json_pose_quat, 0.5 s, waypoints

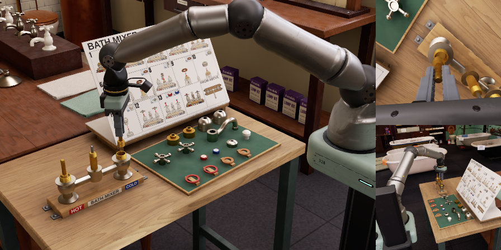R 528 -441 990, 0 0 -100, 71 71 0, 10. Base. Camera 1186 677 1680, -56 -69 -47, -77 64 -1
{"arm": {"position": [0.528, -0.441, 0.990], "rotation": [0.001, -0.381, -0.924, 0.000], "gripper": 0.010}, "base": [0.000, 0.000, 0.000]}

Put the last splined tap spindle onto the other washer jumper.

{"arm": {"position": [0.533, -0.439, 0.978], "rotation": [0.000, -0.381, -0.924, -0.001], "gripper": 0.000}}
